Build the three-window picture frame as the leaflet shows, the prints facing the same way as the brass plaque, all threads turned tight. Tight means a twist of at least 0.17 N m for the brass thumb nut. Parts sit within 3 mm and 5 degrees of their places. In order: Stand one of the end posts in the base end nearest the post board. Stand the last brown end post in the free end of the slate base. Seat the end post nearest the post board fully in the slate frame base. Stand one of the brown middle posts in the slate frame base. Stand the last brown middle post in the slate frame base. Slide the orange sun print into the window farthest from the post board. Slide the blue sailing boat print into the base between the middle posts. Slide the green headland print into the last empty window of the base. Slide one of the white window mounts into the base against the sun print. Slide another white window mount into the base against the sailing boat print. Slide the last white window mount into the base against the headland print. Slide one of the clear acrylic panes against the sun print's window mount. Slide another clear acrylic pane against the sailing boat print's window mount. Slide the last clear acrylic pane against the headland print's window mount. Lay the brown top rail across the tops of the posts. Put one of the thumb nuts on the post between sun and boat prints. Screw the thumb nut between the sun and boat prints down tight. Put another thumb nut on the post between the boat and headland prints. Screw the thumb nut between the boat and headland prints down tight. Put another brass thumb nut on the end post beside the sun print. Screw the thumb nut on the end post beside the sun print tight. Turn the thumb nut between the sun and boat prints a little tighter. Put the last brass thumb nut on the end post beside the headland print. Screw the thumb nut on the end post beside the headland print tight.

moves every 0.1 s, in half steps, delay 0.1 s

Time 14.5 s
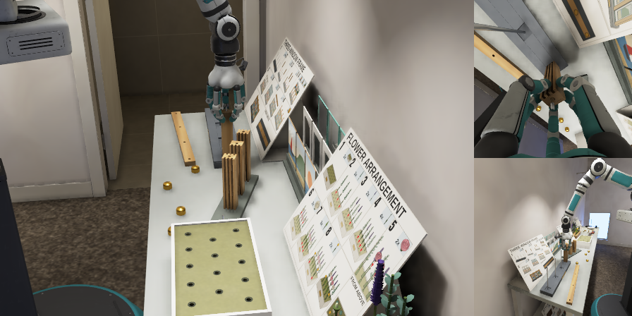C527 R490657631500600499509499400029t500481647i521494650m513519649r486521650l477494650e441507614

R500498498t500502499
Rt500503498m498495498
Rt500506497m499495498
Rt500508496
Rt500510496l507501497
hold
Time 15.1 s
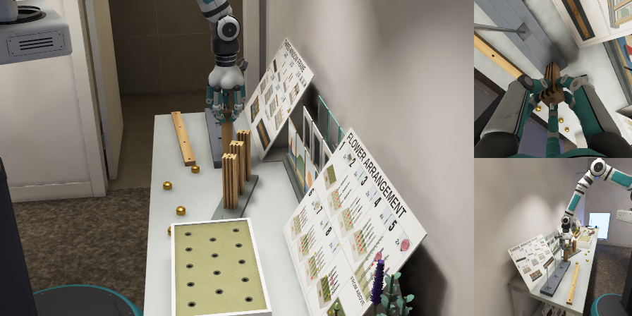C527 R490657631499600499509499400029t500480647i521494650m512520648r486520650l477493650e441507614

hold
R500496500t500501499
R500496500502500498500t500502499
R500496498505500497500t500504498m498495497
R500496500505500495500t500506498m498495498
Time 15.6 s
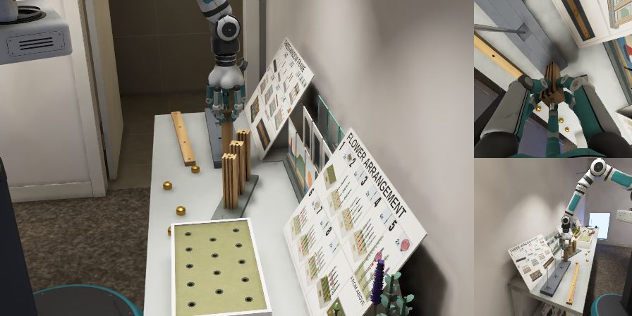C527 R490657631500600500509500400029t500480647i521494650m512520648r486520650l477493650e441506614

Rt500508497
Rt500509496
R500498500500500502500
R500498498495500503500
R500498498493500505500
